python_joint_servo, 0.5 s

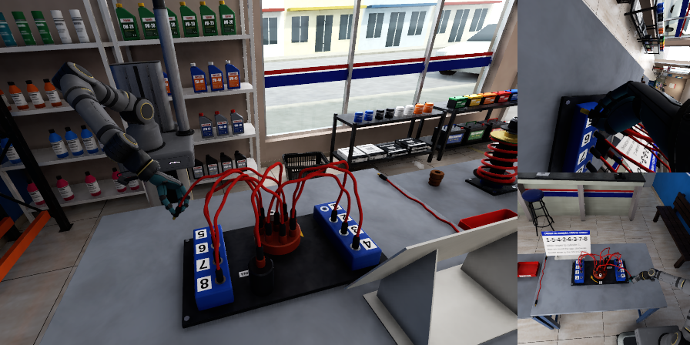R joints 36 52 55 97 -5 32 -138, 550 143 119, 65 15 -75, -52 81 -28, 10, tips 13 25 104, 19 47 105, 4 49 105. Torso joints 571. Base. Camera 1149 250 531, -86 19 -48, 24 97 -5
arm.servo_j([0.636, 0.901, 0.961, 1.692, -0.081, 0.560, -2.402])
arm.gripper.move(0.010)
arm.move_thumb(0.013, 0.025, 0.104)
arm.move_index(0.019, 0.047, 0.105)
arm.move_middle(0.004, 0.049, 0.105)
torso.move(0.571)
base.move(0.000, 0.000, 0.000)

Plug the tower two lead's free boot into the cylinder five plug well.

arm.servo_j([0.771, 0.964, 1.116, 1.954, -0.006, 0.024, -2.405])
arm.gripper.move(0.000)
arm.move_thumb(0.016, 0.045, 0.097)
arm.move_index(0.017, 0.034, 0.099)
arm.move_middle(0.004, 0.043, 0.102)
